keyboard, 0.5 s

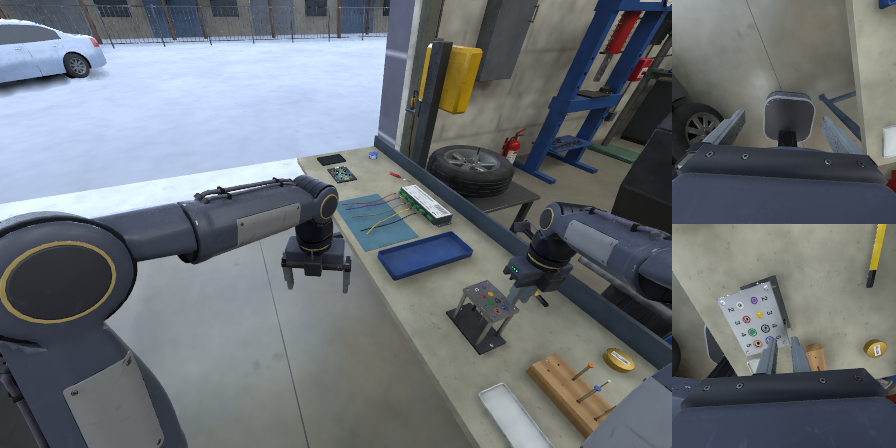R 426 524 390, 0 100 0, 99 0 15, 19. L -40 470 384, 0 100 0, 100 0 -9, 110. Base. Camera 686, 0 62 79, 100 0 0

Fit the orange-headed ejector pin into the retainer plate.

R> d71 f7 s86
